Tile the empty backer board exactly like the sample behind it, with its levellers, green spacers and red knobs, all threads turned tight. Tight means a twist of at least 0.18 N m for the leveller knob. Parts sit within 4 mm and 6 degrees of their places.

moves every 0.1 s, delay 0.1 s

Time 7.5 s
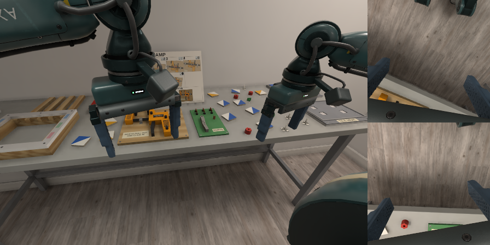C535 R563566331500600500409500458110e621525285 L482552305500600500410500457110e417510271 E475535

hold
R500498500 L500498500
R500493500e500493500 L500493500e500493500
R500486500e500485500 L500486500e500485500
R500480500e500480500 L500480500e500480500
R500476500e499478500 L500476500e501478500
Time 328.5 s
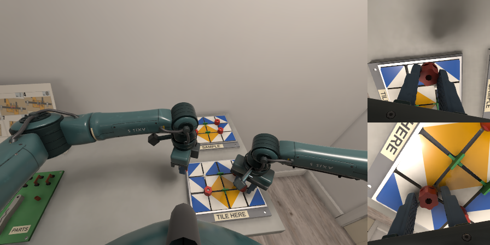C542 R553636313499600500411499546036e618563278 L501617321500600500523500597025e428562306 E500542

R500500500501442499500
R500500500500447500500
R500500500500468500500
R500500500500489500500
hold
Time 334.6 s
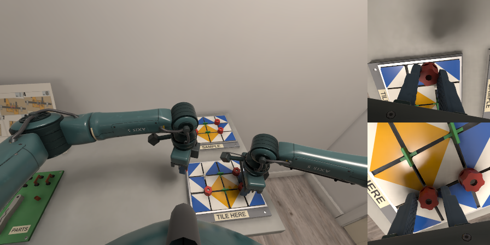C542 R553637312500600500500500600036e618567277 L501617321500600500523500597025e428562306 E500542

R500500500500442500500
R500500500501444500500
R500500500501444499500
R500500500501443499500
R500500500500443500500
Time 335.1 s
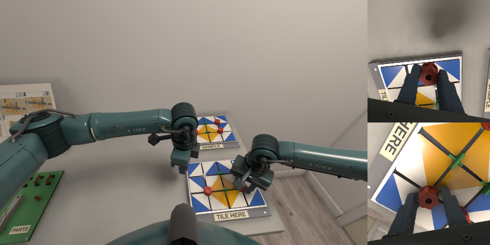C542 R553637313500600501411499546036e618563279 L501617321500600500523500597025e428562306 E500542

R500500500500443500500
R500500500500456500500
R500500500500479500500
hold
hold
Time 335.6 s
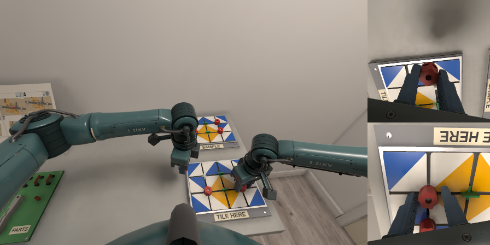C542 R553637313499600500406499465036e618560280 L501617321500600500523500597025e428562306 E500542

R500500500500501500464
hold
hold
hold
R500500500500504500500
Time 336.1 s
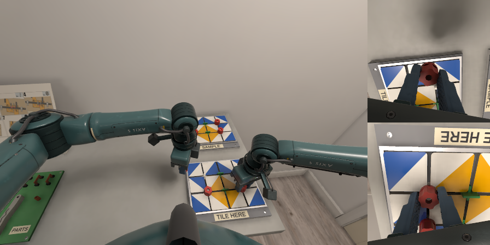C542 R553637313499600500406499465027e618560280 L501617321500600500523500597025e428562306 E500542

R500500500500524500500
R500500499500545500500e500503499
R500500499499555500500
R500500500499554500500
R500500500499542500500
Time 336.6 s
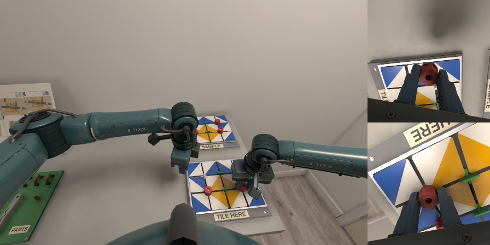C542 R553637312500600500402500521027e618561280 L501617321500600500523500597025e428562305 E500542

R499500499500526501500
R499500499500520501500
R499500500500519500500
R499500500499519500500
R499500500499521501500
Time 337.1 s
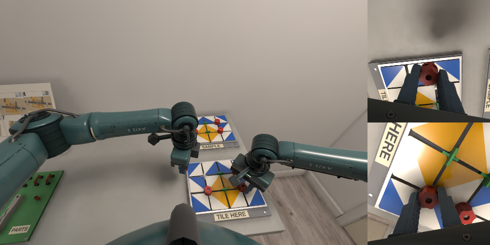C542 R553637312500600501429500571027e618564278 L501617321500600500523500597025e428562306 E500542

R499500500500535501500
R499500500500546501500
R499500500500539501500
R499500500500526500500
R499500500500520500500
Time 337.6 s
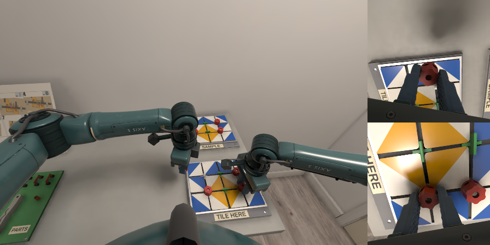C542 R553637312500600500485500599027e618567277 L501617321500600500523500597025e428562306 E500542

R499500500500519501500e500499500
R499500500500519501500
R499500500500521501500
R499500500500535501500
R499500500499549501500
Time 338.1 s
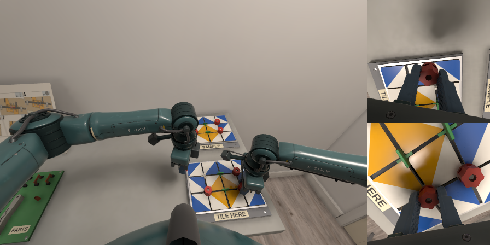C542 R553637312500600500525500597027e618567277 L501617321500600500523500597025e428562306 E500542

R499500500499555501500
R499500501500554500500
R499500501500541500500
R499500501500527501500
R500500501500520501500
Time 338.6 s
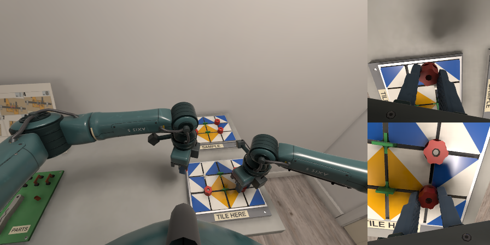C542 R553637312500600500594500535027e617572274 L501617321500600500523500597025e428562306 E500542

R500500500500519501500
R500500500500519500500
R500500501500519500500
R500500501500519501500
R500500501501518501500
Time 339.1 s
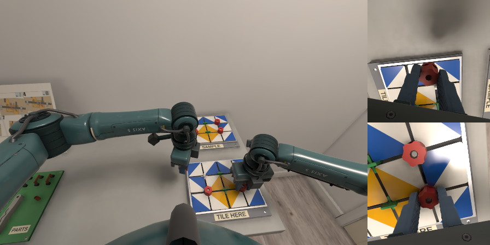C542 R553637312500600500600500503027e616574274 L501617321500600500523500597025e428562306 E500542

R500500501501518500500e501499499
R500500500500498500500
hold
hold
hold
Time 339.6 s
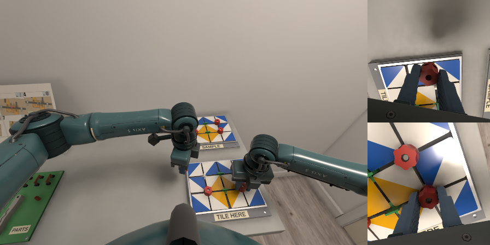C542 R553638312500600500600500490027e617574274 L501617321500600500523500597025e428562306 E500542

hold
R500500500500506501500
R500500500500513501500
R500500500500515500500
R500500500500515500500
R500500500500513501500
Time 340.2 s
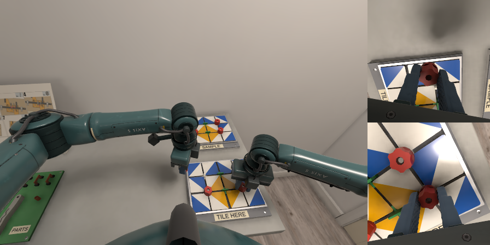C542 R553638312500600500597500476027e616574273 L501617321500600500523500597025e428562306 E500542

R500500500500510501500
R500500500500506501500
hold
hold
R500500500500502500500
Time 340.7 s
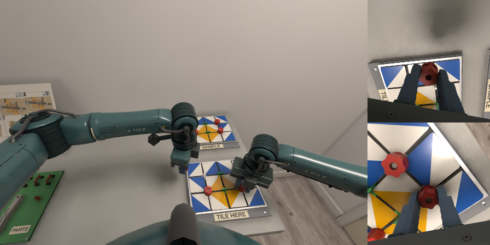C542 R553637312500600500592500462027e616575273 L501617321500600500523500597025e428562306 E500542

R500500500500504500500
R500500500500505501500
R500500500500504501500
R500500500500504501500
hold
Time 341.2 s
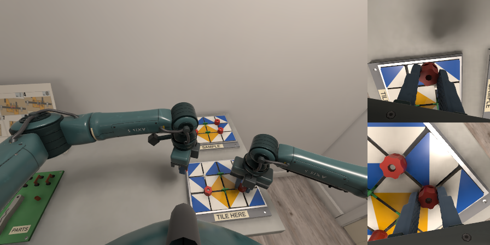C542 R553637312500600499590500457027e616575273 L501617321500600500523500597025e428562306 E500542

R500500500501502500500
hold
hold
R500500501500502501500
R500500501500503501500
